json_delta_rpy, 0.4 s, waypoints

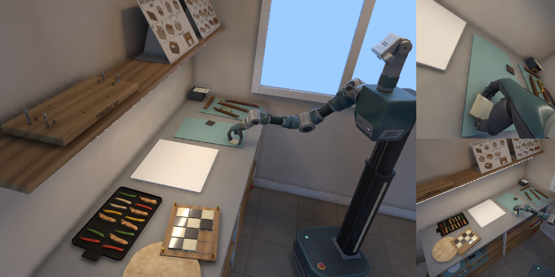R 624 -378 22, 1 1 -100, 70 -72 0, 47, tips 15 14 124, 24 76 125, 7 77 125, -10 41 58, -21 40 53. Base. Camera 1030 1125 1009, -13 -83 -53, -99 13 3

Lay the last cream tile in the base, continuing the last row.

{"arm": {"position": {"x": 4.2, "y": 11.7, "z": 22.6}, "rotation": {"roll": 0.0, "pitch": 0.0, "yaw": 0.3}, "grip": 0.34, "thumb": {"thumb_x": 0.9, "thumb_y": 13.8, "thumb_z": -1.8}, "index": {"index_x": -0.7, "index_y": -7.4, "index_z": -1.0}, "middle": {"middle_x": -0.4, "middle_y": -6.4, "middle_z": -1.9}, "ring": {"ring_x": -0.6, "ring_y": 2.6, "ring_z": -2.3}, "little": {"little_x": 0.0, "little_y": 1.0, "little_z": -1.8}}, "base": {"forward": 0.4, "left": 0.1, "turn_left": 0.0}}
